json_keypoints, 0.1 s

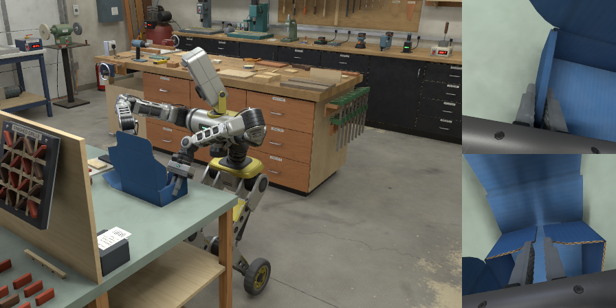R 477 -117 875, 3 11 -99, -100 -4 -3, 15. L 478 116 840, 54 0 -84, 1 -100 0, 12. Base. Camera 1608 1256 1650, -74 -56 -37, -60 80 1
{"right": {"points": [473.9, -131.1, 994.0, 494.9, -116.8, 875.4, 459.9, -118.1, 874.3]}, "left": {"points": [412.7, 115.8, 940.4, 478.0, 100.6, 839.7, 477.8, 132.1, 839.7]}, "base": [0.0, 0.0, 0.000]}

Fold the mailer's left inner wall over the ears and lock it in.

{"right": {"points": [476.0, -131.2, 984.7, 496.1, -116.9, 865.9, 460.1, -118.3, 865.1]}, "left": {"points": [415.5, 117.0, 918.3, 479.4, 103.2, 816.7, 479.2, 132.5, 816.8]}, "base": [-0.1, -0.1, 0.000]}
